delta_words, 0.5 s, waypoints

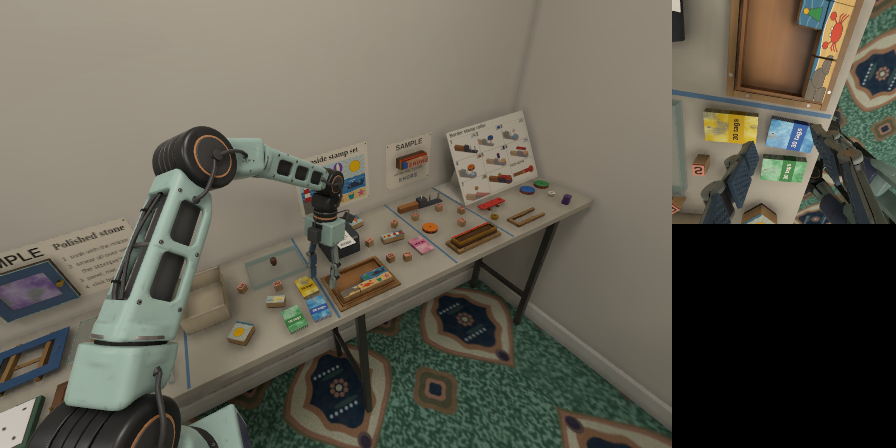R -105 622 628, -16 97 -19, 78 0 -62, 66. Base. Camera 1519, -6 58 81, 99 11 0

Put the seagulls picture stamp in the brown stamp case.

R left 123 down 10 near 9 tipaway 11 ccw 31 tipright 5 B500500500
